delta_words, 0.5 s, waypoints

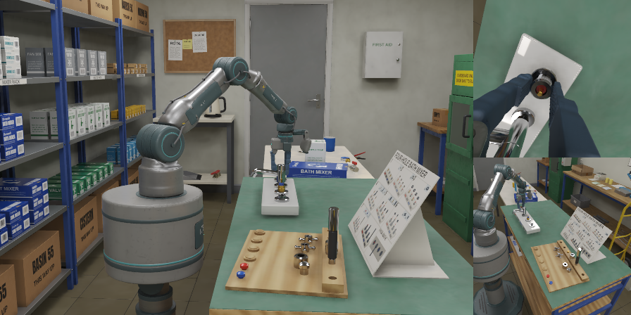R 209 443 2162, 0 100 0, 99 0 13, 36. Base. Camera 528, 0 17 98, 100 0 0

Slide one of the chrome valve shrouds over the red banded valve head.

R down 6 tipaway 0 open 15 B500500500
